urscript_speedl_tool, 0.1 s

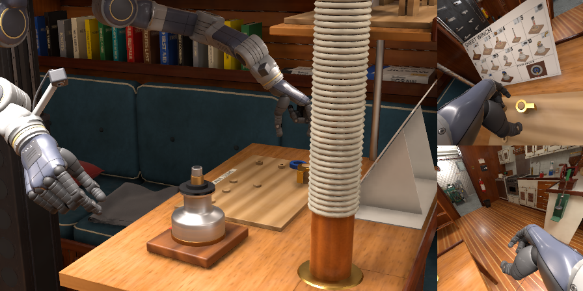R -194 357 876, 71 71 5, 6 1 -100, 20, tips 15 23 124, 15 71 125, 6 43 74, -10 41 66, -21 39 59. L 193 430 1522, 0 100 -9, -100 0 1, 41, tips 15 -8 125, 15 -85 125, 6 -43 74, -10 -40 66, -21 -39 59. Base. Camera 1440, 0 29 96, 100 1 0

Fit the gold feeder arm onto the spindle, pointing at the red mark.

speedl(in_tool([0.000, 0.000, 0.000, 0.00, 0.00, 0.00]), a=5) # right
rq_move(203) # right
set_thumb([0.000, 0.000, 0.000]) # right
set_index([0.000, 0.000, 0.000]) # right
set_middle([0.000, 0.000, 0.000]) # right
set_ring([0.000, 0.000, 0.000]) # right
set_little([0.000, 0.000, 0.000]) # right
speedl(in_tool([-0.094, -0.076, 0.040, 0.01, -0.23, -0.15]), a=5) # left
rq_move(146) # left
set_thumb([0.000, 0.000, 0.000]) # left
set_index([0.000, 0.000, 0.000]) # left
set_middle([0.000, 0.000, 0.000]) # left
set_ring([0.000, 0.000, 0.000]) # left
set_little([0.000, 0.000, 0.000]) # left
set_base([0.000, 0.000, 0.00])
